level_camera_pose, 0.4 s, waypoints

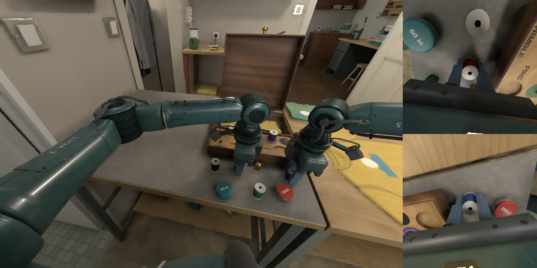R 270 377 283, -1 100 1, -21 0 -98, 26. L 117 377 313, -1 100 0, 22 0 98, 27. Base. Head 12 38. Camera 393, 0 61 79, 100 0 0
R567594321499600501479500402026 L529594328499600500522500598027 B500500500 E500500

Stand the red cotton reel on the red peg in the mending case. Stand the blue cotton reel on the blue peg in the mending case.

R567591321499600501479500402023 L529592328499600500522500598024
